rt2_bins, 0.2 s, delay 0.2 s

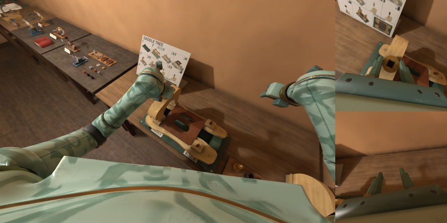R 464 -404 274, 57 -24 -79, -38 -92 0, 45. L 462 58 245, 56 -15 -82, -26 -97 0, 43. Base. Camera 96 7 651, 54 6 -84, 11 -99 0

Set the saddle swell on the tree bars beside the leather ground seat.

0 128 128 128 128 128 128 150 128 128 123 128 128 128 178 128 128 128
